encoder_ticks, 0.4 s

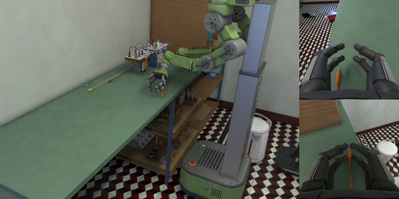R joints -23 -45 84 44 65 145 -28, 349 -297 61, -9 -88 -46, -97 17 -15, 3, tips 18 -10 146, 18 10 146, -18 12 148, -18 -12 147. L joints -16 -44 82 50 76 131 -40, 384 322 65, -2 85 -53, 100 -1 -5, 22, tips 18 19 146, 18 -19 147, -18 -19 146, -18 19 146. Torso joints 689. Base. Camera -301 1691 742, 41 -80 -44, -88 -47 3
1788,1537,3005,2549,2786,3701,1732,3,18,-10,146,18,10,146,-18,12,148,-18,-12,147,1864,1551,2982,2613,2912,3533,1596,22,18,19,146,18,-19,147,-18,-19,146,-18,19,146,689,0,0,2048

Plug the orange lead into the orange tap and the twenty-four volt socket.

1825,1500,3050,2641,2818,3771,1746,3,18,-10,146,18,10,146,-18,3,144,-18,-4,144,1735,1536,3000,2534,2752,3680,1609,22,18,19,146,18,-19,147,-18,-19,146,-18,19,146,688,0,0,2048
